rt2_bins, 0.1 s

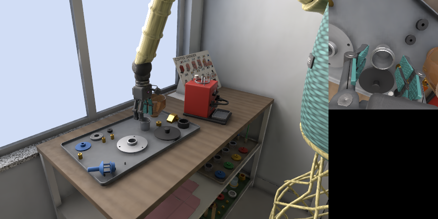R 784 -194 865, 0 0 -100, -7 -100 0, 68. Base. Camera 301 628 1327, 38 -83 -42, -91 -42 1

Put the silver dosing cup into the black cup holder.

0 127 128 127 128 128 128 100 128 128 128
